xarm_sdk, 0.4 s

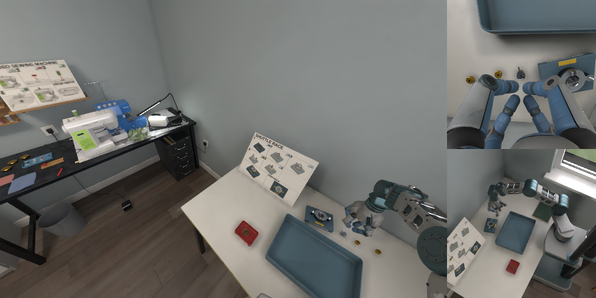R 658 -10 843, 0 1 -100, 69 72 0, 18, tips 0 -20 156, 16 0 155, 0 18 154, -17 0 155. Base. Camera 4 221 1565, 58 53 -62, 67 -74 0
arm.set_servo_cartesian([658.1, -9.8, 843.1, 180.0, -0.4, 136.4])
arm.set_gripper_position(97)
arm.move_thumb(0.0, -19.5, 155.6)
arm.move_index(15.9, 0.0, 154.7)
arm.move_middle(0.0, 17.8, 154.5)
arm.move_ring(-16.9, 0.0, 154.6)
base.move(0.0, 0.0, 0.0)

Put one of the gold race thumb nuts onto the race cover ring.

arm.set_servo_cartesian([662.1, -64.3, 833.4, 179.9, 0.0, 173.3])
arm.set_gripper_position(137)
arm.move_thumb(0.0, -22.2, 157.5)
arm.move_index(22.2, 0.0, 157.1)
arm.move_middle(0.0, 22.4, 157.2)
arm.move_ring(-22.6, 0.0, 158.1)
